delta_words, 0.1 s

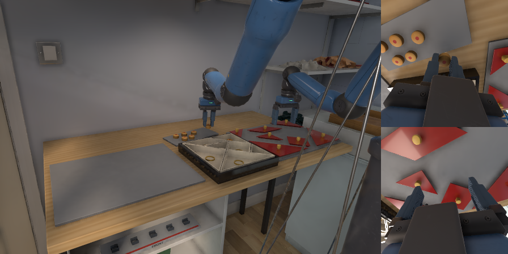R 460 352 1117, 0 100 0, 96 0 28, 94. L 96 369 1097, -1 100 1, 99 1 14, 25. Base. Camera 438, 1 33 94, 100 -3 0

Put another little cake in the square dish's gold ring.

R near 1 tipaway 0 L right 29 up 6 near 47 tipnear 1 close 1 B500500500
